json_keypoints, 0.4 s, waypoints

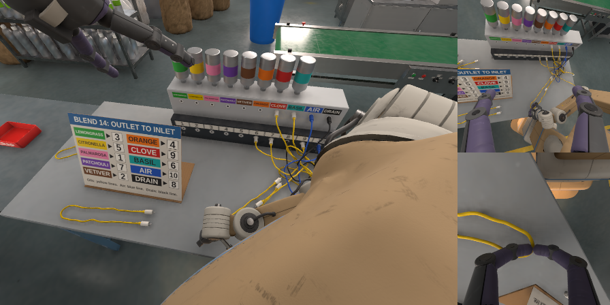R 233 -136 24, 21 -1 -98, 4 100 0, 0, tips 0 -10 130, 0 7 131. L 365 -165 554, 11 -57 -82, -83 -51 25, 126, tips 0 75 146, 0 -74 147. Base. Head -45 52. Camera 67 -55 704, 43 -43 -79, -71 -71 0
{"right": {"points": [207.9, -134.2, 141.7, 232.3, -145.6, 24.3, 233.1, -125.6, 24.2], "thumb": [0.0, -10.0, 130.4], "index": [0.0, 6.6, 130.9]}, "left": {"points": [352.7, -97.1, 652.3, 305.1, -202.5, 572.5, 425.6, -128.2, 536.3], "thumb": [0.0, 74.5, 146.0], "index": [0.0, -74.1, 146.5]}, "base": [0.0, 0.0, 0.000], "head": [-0.785, 0.909]}

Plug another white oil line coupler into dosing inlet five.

{"right": {"points": [281.8, -98.6, 122.3, 304.3, -113.6, 5.0, 308.2, -94.0, 4.9], "thumb": [0.0, -6.2, 127.7], "index": [0.0, 0.8, 127.1]}, "left": {"points": [352.8, -97.0, 652.2, 305.2, -202.5, 572.5, 425.8, -128.3, 536.4]}, "base": [0.1, -0.1, 0.000]}
